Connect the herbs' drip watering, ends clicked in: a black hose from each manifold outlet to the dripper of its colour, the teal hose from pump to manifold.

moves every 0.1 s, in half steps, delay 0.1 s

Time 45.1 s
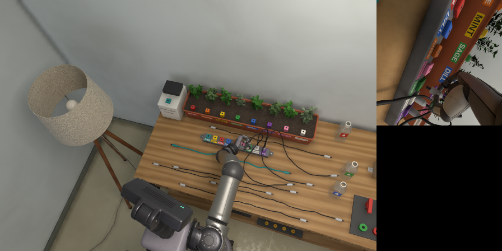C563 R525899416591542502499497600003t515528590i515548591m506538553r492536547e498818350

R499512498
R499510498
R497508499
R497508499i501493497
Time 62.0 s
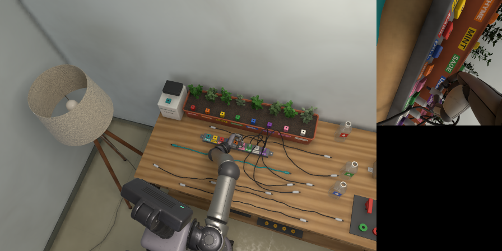C563 R516900419591542502499497600003t514528590i515548591m505538552r492537547e494821351

R499512498
R499510498
R497508499
R499508498t502507497i501493497
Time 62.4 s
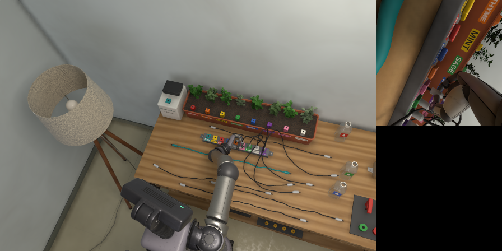C563 R516902419591541503499496600003t514528590i515548591m505538552r492537547e493824351

R499508498t502508496i501492496
Rt503510495i502490495
Rt503511494i502489494
Rt503513494i502488493
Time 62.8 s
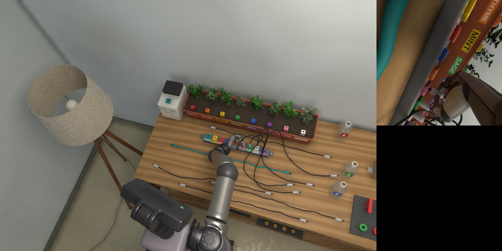C563 R516903419591541503499495600002t514528589i515548591m505538552r492537547e493825351

Rt503514493i502486492
hold
hold
R500508496t505517490i503484490
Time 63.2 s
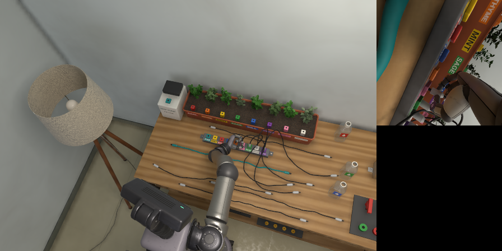C563 R516903419591541503499495600002t513529589i516548591m505538552r492537547e493825351

R501512495t506522486i505480486
R502516492t506522485i505480485
R503520489t506524484i505478484
R503524489
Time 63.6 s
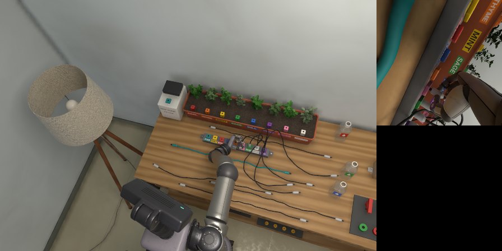C563 R516903418591541503499495600001t513529589i515548591m505538552r492537547e493826351

R501526490
R502530492i506478483
R502534492t505522485
R504532491
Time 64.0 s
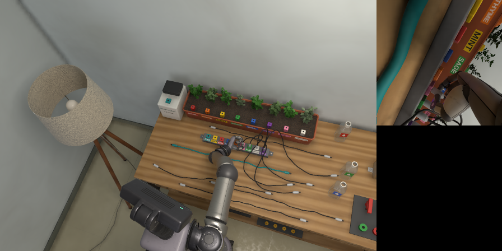C563 R517905418591541503499494600001t513530589i515549591m505538552r492537547e493827351

R503534489
hold
hold
hold
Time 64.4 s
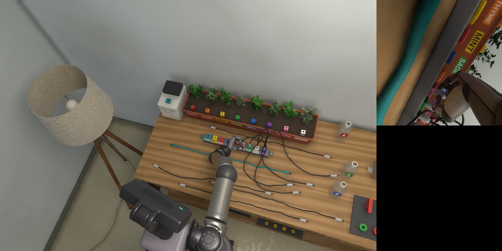C563 R516906418591540503499494600000t510531588i515549592m505538552r492537547e493828351

hold
R502516492t504511494i503486492
R500506496t501500500i500499500
R498498497t500498500i500501500
R495488499t501497500i500501499
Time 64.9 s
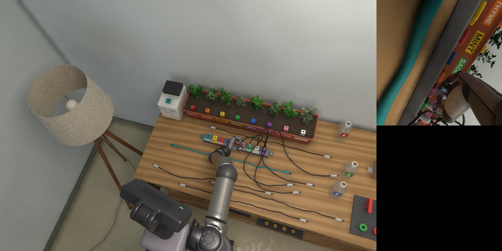C563 R516906418591541503499495600001t509531588i515551592m505538552r492537547e493828351

R476472498t500496500i500502499
R449458496501500502500t500492502i499507499m500499502r500499502
R419452490503502512500t502492502i499508500m500499506r500498505
R403452486506506522500t503494502i499505500m500499507r500498505
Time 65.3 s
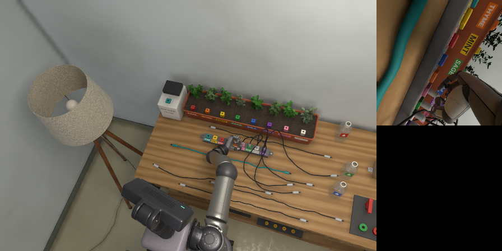C563 R512902417591542503499495600010t509525589i514556591m505538553r492536548e492824351

R398460482508508533500t504497501i500501500m500499506r500498506
R398466477510510540500m500500504e503458498
R399470476511510545500m500500503e511466496
R398472475512510547500r500500501
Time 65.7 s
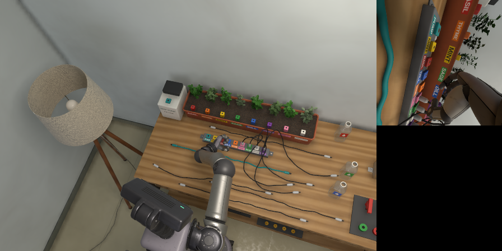C563 R495896415581558501505491599015t513520590i514559592m505537561r492534554e490816352

R398474475512512547500r500500501
R401474475512512547500
R401478475512512547500
R403480474512510547500
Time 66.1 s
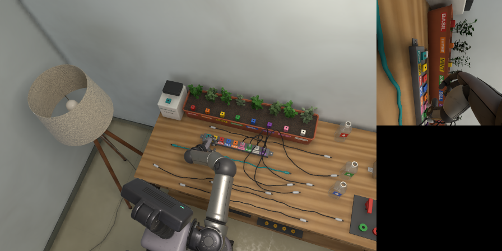C563 R477893411563578502514487598015t514520590i514559592m505537562r492534555e491812351

R402484473513510548500
R402488473513510548500
R401492471512512547500
R401496471512512547500e499522503
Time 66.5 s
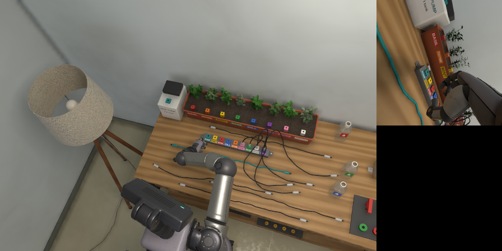C563 R460891407540592505524485596015t514520590i514559592m505537562r492534555e492810351

R401500471512512547500e493526504
R403502470512510547500e493528504
R403506470514510547500e489528504
R404508469513510548500e489536504
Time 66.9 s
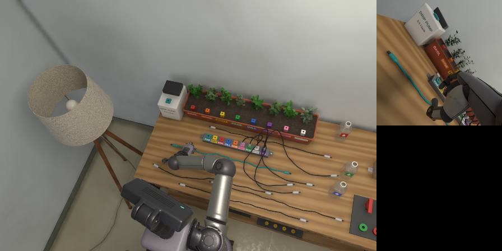C563 R443891402515598510534486593015t514520590i514559592m505537562r492534555e491814352

R403512470513510548500
R403512470512512547500
R402514468512512547500
R401514466512510547500
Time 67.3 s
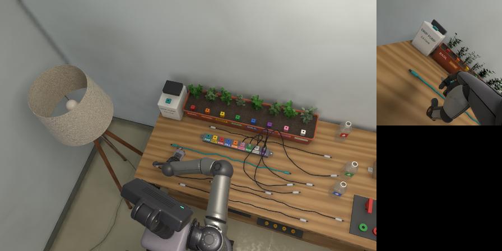C563 R426893398489598517544490589015t514520590i514559592m505537562r492534555e488820353

R402516468513510548500
R404520469513510546500
R408534476511510542500
R418550484509508534500e452572489
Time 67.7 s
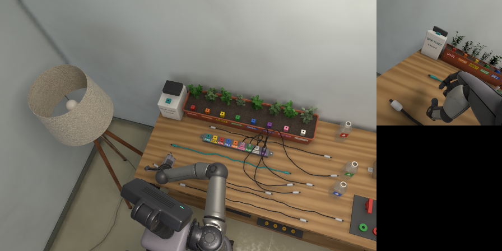C563 R409896393465590525551496586015t514520590i514559592m505537562r492534555e483828353

R437564496506504522500
R457564502504502511500
R477548504
R490526503
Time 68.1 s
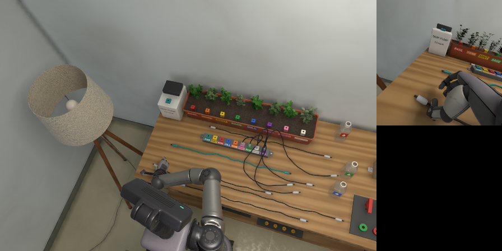C563 R399906393455584530554499584015t514520590i514559592m505537562r492534555e475839351

hold
R500502500
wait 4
R502500499
hold
hold
R500500500
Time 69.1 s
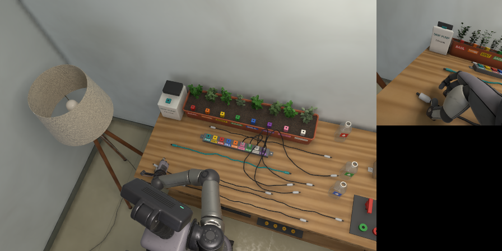C563 R398908393454584530554499584015t514520590i514559592m505537562r492534555e473841350

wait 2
R489514504t500502499i500497499
R477526509498500501500t501511497i502490496m500500498r500500498
R471536510t501504499i501496499m500500501r500501500e469536484
R473538509t502512496i502490496m500500498r500500498e473546479
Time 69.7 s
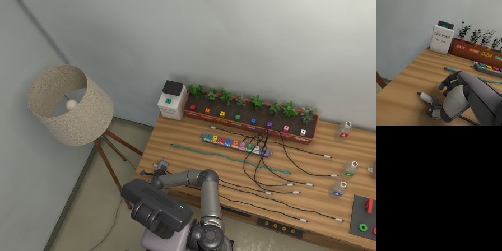C563 R397910394454584530554499584010t514523589i515555590m505537562r492534555e471842350

R483534506t500497501i500500501m500500501r500500501e481542481
R492530502t500504499i500494499m500500499r500500499
Rt499493503i498506503m500500502r500500501
R497510499i499506503m500500501r500500501
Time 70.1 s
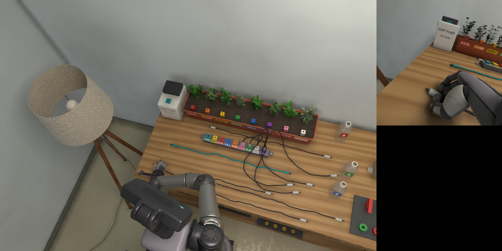C563 R394916395454584529554500584003t515528589i516550589m505537561r492534554e467848347

Rt500494502i499507502
Rt500497501i500503501
hold
hold
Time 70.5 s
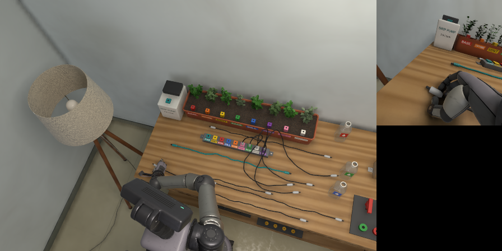C563 R393917395454584529554500584010t515523590i515556591m505537562r492534555e467849347

Ri499500500
R500500500t500504500i500495500
R500498500
Rt500504500
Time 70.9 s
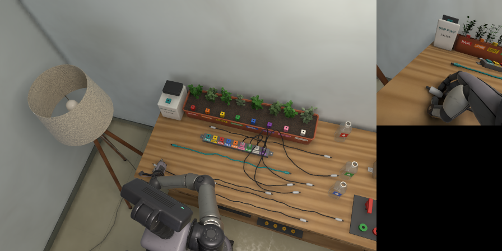C563 R393917395454584529554500584010t515523591i514555591m505537562r492534555e467849347

R500494500t500503500i501495500
R503472501499500498500i501495500
R511444503499498494500t500497500i500499500
R530426508494494483500t500504497i501495497m500500499r500500499
